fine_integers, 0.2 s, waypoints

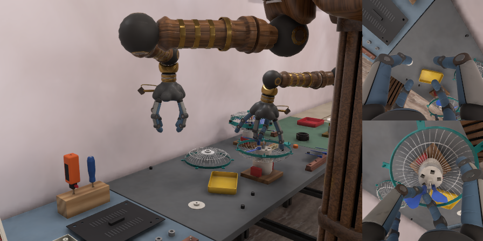R 494 -24 185, 14 8 -99, -41 91 2, 7, tips 0 -13 178, 116 0 177, 0 13 178, -116 0 177. L 499 438 298, -1 0 -100, 93 36 -1, 82, tips 0 51 178, 51 0 178, 0 -51 178, -51 0 178. Base. Camera -731 1031 653, 86 -45 -24, -47 -89 0
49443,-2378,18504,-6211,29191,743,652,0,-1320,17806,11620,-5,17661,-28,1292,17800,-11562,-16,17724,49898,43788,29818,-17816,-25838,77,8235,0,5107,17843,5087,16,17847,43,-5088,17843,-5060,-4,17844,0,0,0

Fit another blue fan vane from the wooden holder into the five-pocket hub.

49518,-2413,18046,-6195,29154,750,0,0,-531,17349,11588,-5,17676,-28,-32,17058,-11552,-17,17731,49902,43852,29766,-17813,-25843,100,8204,0,5115,17841,5185,17,17841,43,-5083,17839,-5022,-5,17836,-1,-3,-2
